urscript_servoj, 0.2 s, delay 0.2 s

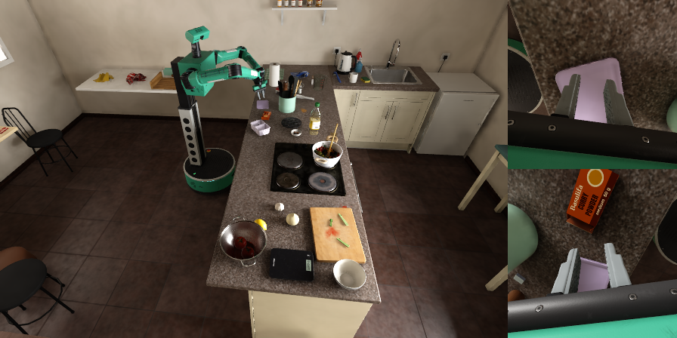R joints 106 4 -117 90 -84 61 140, 586 77 175, 19 3 -98, -81 -56 -17, 30. L joints 77 64 -94 112 72 -75 -49, 537 348 96, 12 4 -99, 98 -18 11, 30. Torso joints 769. Base. Camera 1097 -2167 1305, -20 73 -65, 97 24 -3
servoj([1.8554, 0.0663, -2.0450, 1.5776, -1.4687, 1.0732, 2.4374]) # right
rq_move(185) # right
servoj([1.3468, 1.1163, -1.6354, 1.9600, 1.2511, -1.3160, -0.8559]) # left
rq_move(186) # left
set_torso([0.769])
set_base([0.000, 0.000, 0.0000])

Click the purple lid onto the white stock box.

servoj([1.7201, -0.0523, -2.0197, 1.3566, -1.3560, 1.0967, 2.5746]) # right
servoj([1.3274, 1.1431, -1.5930, 1.9057, 1.3761, -1.3263, -0.6913]) # left
set_base([0.000, 0.000, -0.0002])
